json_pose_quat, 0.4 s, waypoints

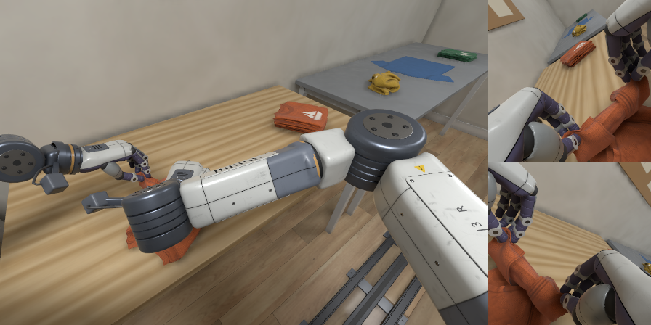R 444 169 135, 33 9 -94, 94 5 33, 0, tips 16 48 121, 21 60 126, 3 55 125, -12 51 121, -28 53 109. L 483 299 137, 23 -24 -94, -78 54 -33, 0, tips 17 -44 123, 21 -59 126, 4 -56 126, -13 -51 122, -28 -53 109. Base. Camera 134 8 512, 75 7 -66, 10 -100 0
{"right": {"position": [0.444, 0.169, 0.135], "rotation": [0.090, 0.673, 0.719, 0.146], "gripper": 0.000, "thumb": [0.016, 0.048, 0.121], "index": [0.021, 0.060, 0.126], "middle": [0.003, 0.055, 0.125], "ring": [-0.012, 0.051, 0.121], "little": [-0.028, 0.053, 0.109]}, "left": {"position": [0.483, 0.299, 0.137], "rotation": [0.046, -0.451, 0.876, -0.162], "gripper": 0.000, "thumb": [0.017, -0.044, 0.123], "index": [0.021, -0.059, 0.126], "middle": [0.004, -0.056, 0.126], "ring": [-0.013, -0.051, 0.122], "little": [-0.028, -0.053, 0.109]}, "base": [0.000, 0.000, 0.000]}

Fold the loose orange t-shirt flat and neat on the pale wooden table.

{"right": {"position": [0.421, 0.175, 0.106], "rotation": [0.097, 0.672, 0.719, 0.146], "thumb": [0.022, 0.081, 0.098], "index": [0.020, 0.033, 0.113], "middle": [0.005, 0.044, 0.119], "ring": [-0.012, 0.052, 0.121]}, "left": {"position": [0.459, 0.306, 0.108], "rotation": [0.051, -0.450, 0.876, -0.168], "thumb": [0.018, -0.060, 0.116], "index": [0.020, -0.043, 0.120], "middle": [0.005, -0.049, 0.122]}}
